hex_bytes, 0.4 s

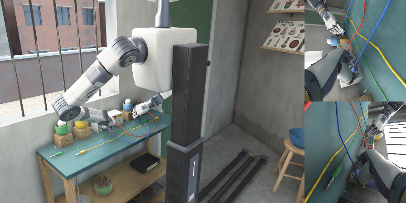R -110 678 1547, -50 73 46, -67 0 -74, 0, tips 18 37 105, 20 51 107, 6 44 70, -10 40 63, -21 39 56. L -292 678 1351, -51 73 46, -67 0 -74, 0, tips 18 -37 105, 19 -52 108, 7 -44 69, -10 -40 61, -21 -39 56. Base. Camera 711, 0 34 94, 100 -1 0

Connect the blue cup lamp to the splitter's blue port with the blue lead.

762803885800800800FF48008058088047FC8078018017D28017FF7DF7FA8057DE77780887B800800800FFF8068008067FE7FB8028017FF7DE8017FA7DF7F97FC7DF800800800
